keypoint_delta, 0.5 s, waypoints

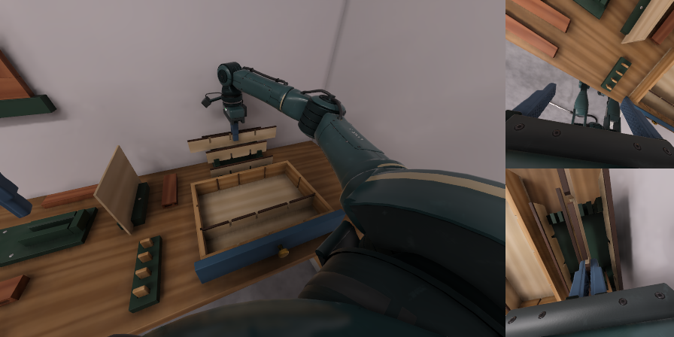R -67 301 574, 0 100 1, -36 -1 93, 5. L -340 168 99, 0 100 0, 78 0 63, 110. Base. Camera 439, 0 62 78, 100 0 0

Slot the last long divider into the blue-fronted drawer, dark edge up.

R564514306498499504502500494 L500500500 B500500500
